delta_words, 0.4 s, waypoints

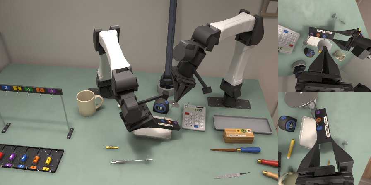R 53 767 752, 38 92 10, 28 -1 -96, 39. L 141 684 786, -43 89 -13, -87 -45 -22, 2. Camera 891, 0 64 77, 100 0 0

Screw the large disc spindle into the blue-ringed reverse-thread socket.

R away 1 tipaway 0 close 10 L right 1 down 1 away 2 tipaway 16 ccw 34 tipleft 5 close 2
